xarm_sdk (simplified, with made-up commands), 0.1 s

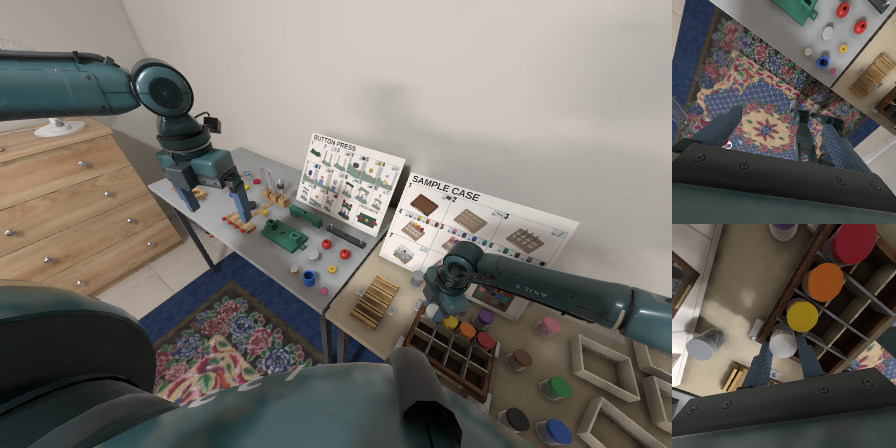R 448 -145 840, -1 0 -100, -91 -42 1, 34. L 373 338 1128, 0 0 -100, 0 -100 0, 110. Base. Head 16 43. Camera 109 23 1406, 71 20 -68, 28 -96 0
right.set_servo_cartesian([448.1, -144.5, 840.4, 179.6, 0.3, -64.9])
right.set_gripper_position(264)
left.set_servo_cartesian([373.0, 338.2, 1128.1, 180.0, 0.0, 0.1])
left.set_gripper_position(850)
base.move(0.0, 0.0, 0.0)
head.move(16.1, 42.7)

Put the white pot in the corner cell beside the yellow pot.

right.set_servo_cartesian([448.1, -144.5, 837.4, 179.7, 0.3, -64.9])
right.set_gripper_position(0)
left.set_servo_cartesian([372.9, 338.2, 1128.1, 180.0, 0.0, 0.1])
